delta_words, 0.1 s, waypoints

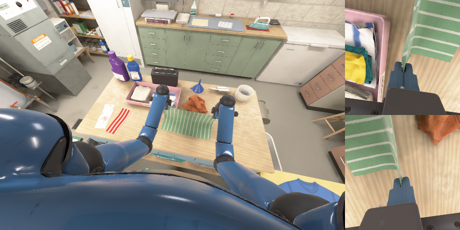R 302 707 424, 4 98 17, 23 -18 96, 2. L -50 710 506, 3 98 18, -22 18 -96, 5. Base. Camera 851, 0 85 53, 100 0 0

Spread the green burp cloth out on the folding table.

R right 1 down 10 away 7 tipnear 1 close 2 L right 1 down 10 away 7 tipnear 1 close 5 B500500500
